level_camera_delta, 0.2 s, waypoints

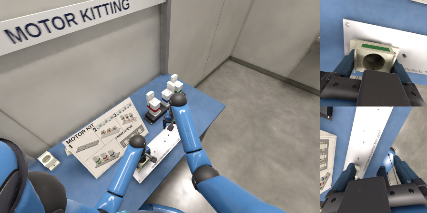R 78 689 419, 0 100 0, 98 0 -19, 94. L -104 842 296, 0 100 0, 68 0 73, 82. Base. Camera 916, 0 77 64, 100 0 0

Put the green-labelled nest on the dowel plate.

R500500500 L501502498500500500476 B500500500
